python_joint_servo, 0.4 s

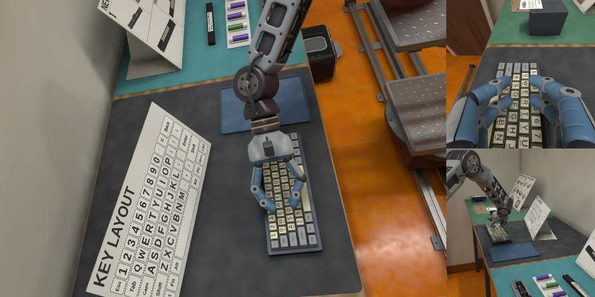R joints -43 53 82 -99 -38 155, 746 645 58, -6 78 -63, 100 6 -2, 26, tips 18 -22 146, 18 20 146, -18 22 146, -18 -21 146. Torso joints 405. Base. Camera 737 960 731, 16 -57 -81, -98 3 -21
arm.servo_j([-0.756, 0.928, 1.432, -1.728, -0.660, 2.709])
arm.gripper.move(0.026)
arm.move_thumb(0.018, -0.022, 0.146)
arm.move_index(0.018, 0.020, 0.146)
arm.move_middle(-0.018, 0.022, 0.146)
arm.move_ring(-0.018, -0.021, 0.146)
torso.move(0.405)
base.move(0.000, 0.000, 0.000)

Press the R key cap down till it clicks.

arm.servo_j([-0.755, 0.921, 1.441, -1.762, -0.704, 2.796])
arm.gripper.move(0.030)
arm.move_thumb(0.018, -0.023, 0.146)
arm.move_index(0.018, 0.023, 0.146)
arm.move_middle(-0.018, 0.023, 0.146)
arm.move_ring(-0.018, -0.023, 0.146)
